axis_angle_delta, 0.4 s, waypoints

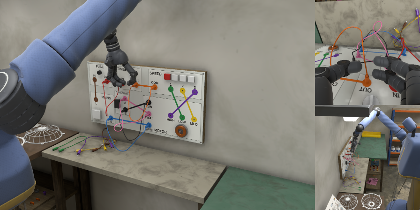R 786 -74 1176, 23 -16 -96, 4 99 -16, 21, tips 0 -23 159, 15 21 160, -15 21 160. Base. Camera -398 -933 1526, 83 48 -29, 50 -87 -1

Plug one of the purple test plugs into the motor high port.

position: -4.1 2.7 -1.5; rotation: 0.08 0.21 0.97 23.0; gripper: 2.1; thumb: 0.0 0.0 0.0; index: 0.0 0.0 0.0; middle: 0.0 0.0 0.0
base: 0.0 0.0 0.0
